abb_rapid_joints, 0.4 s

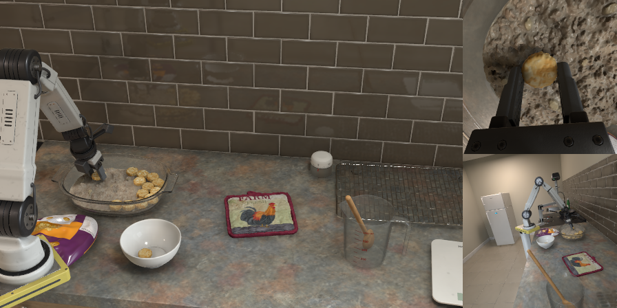R joints -45 27 122 -21 16 -143, 427 288 972, 27 14 -95, 45 -89 0, 32. Camera -150 -1204 2045, 48 69 -55, 81 -59 -2
MoveAbsJ [-44.7,26.9,121.5,-20.7,15.6,-142.9], vmax, fine, tool0;
g_MoveTo 31.8;

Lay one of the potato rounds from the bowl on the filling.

MoveAbsJ [-44.7,29.0,121.4,-23.7,13.6,-139.8], vmax, fine, tool0;
g_MoveTo 44.8;
